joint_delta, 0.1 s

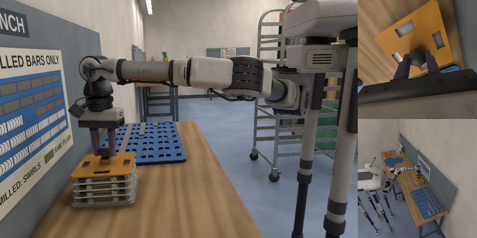R joints -64 107 94 68 73 92 -94, 782 305 125, 0 0 -100, 100 0 0, 33. Torso joints 578. Base. Camera 462 926 377, 17 -95 -24, -99 -17 -3

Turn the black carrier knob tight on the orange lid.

R499500499501501500509526 B500500500
